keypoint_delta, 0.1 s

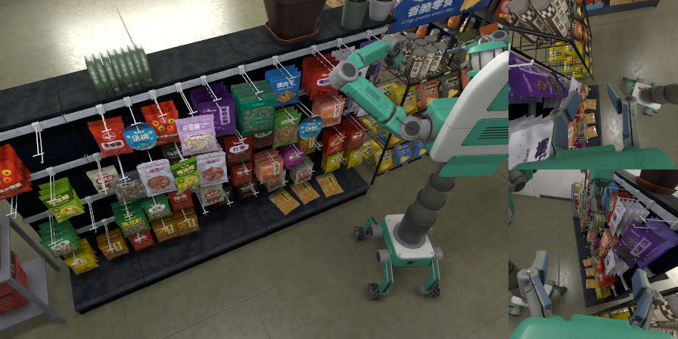R 1014 1046 1627, -90 43 -11, -12 0 99, 116. L 733 1078 1606, 49 82 31, 53 0 -85, 46. Base. Camera 2389, -1 76 65, 100 2 0

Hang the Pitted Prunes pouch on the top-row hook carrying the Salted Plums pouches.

done
